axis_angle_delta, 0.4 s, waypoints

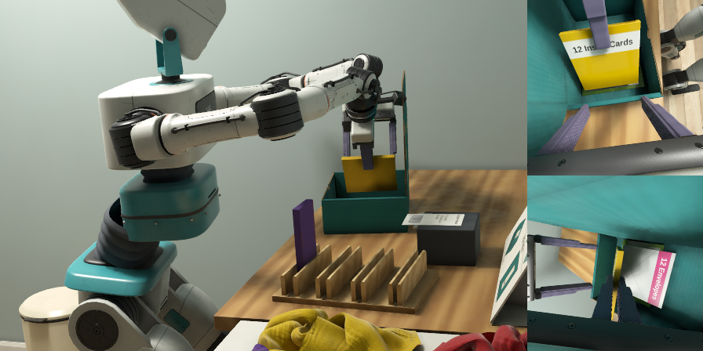R 496 110 128, 2 59 -80, -3 -80 -59, 9. L 498 226 89, -1 -35 -93, -100 4 0, 100. Base. Camera 558 -1783 552, -16 96 -23, 99 14 -8

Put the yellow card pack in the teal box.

right position: 0.0 0.0 -2.6; rotation: 0.64 0.77 -0.01 0.4; gripper: 2.6
left position: -0.1 0.0 -1.0; rotation: 0.99 0.00 0.17 0.8
base: 0.0 0.0 0.0
